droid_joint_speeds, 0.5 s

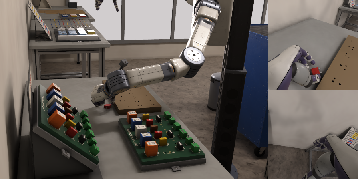R joints 114 27 -97 92 -102 78 -112, 614 -64 327, 0 0 -100, 100 0 0, 96, tips 15 -12 123, 21 106 124, 4 106 125, -13 107 122, -28 104 102. L joints 14 59 6 49 105 -85 -39, 455 570 29, -11 -62 -78, -98 18 0, 17, tips 15 -25 125, 15 -69 126, 7 -43 74, -10 -40 66, -21 -40 59. Torso joints 726. Base. Camera 149 1815 554, 14 -93 -35, -99 -17 4

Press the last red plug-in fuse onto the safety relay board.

[0.00, 0.00, 0.00, 0.00, 0.00, 0.00, 0.00, 0.00, 0.000, 0.000, 0.000, 0.000, 0.000, 0.000, 0.000, 0.000, 0.000, 0.000, 0.000, 0.000, 0.000, 0.000, 0.000, 0.04, -0.04, -0.03, -0.10, -0.03, 0.01, -0.09, 0.82, 0.000, 0.000, 0.000, 0.000, 0.000, 0.000, 0.000, 0.000, 0.000, 0.000, 0.000, 0.000, 0.000, 0.000, 0.000, 0.000, 0.000, 0.000, 0.000]
